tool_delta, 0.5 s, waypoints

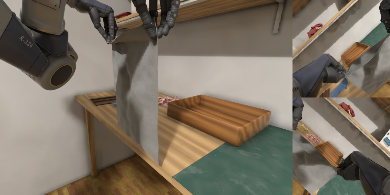R 17 -47 360, 19 96 20, 67 -28 69, 0, tips 15 43 125, 23 51 126, 4 49 126, -13 47 122, -28 49 110. L -122 -48 553, 25 96 12, -87 28 -42, 0, tips 13 -43 125, 23 -53 126, 5 -48 125, -12 -47 122, -27 -49 110. Base. Camera 1070, 0 27 96, 100 -1 0

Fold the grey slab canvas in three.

R500500500500500500501t503530485i496482492m501492495r500500500l500500500 L500500500500500500500t506470486i496521491m500507496l500500500 B500500500
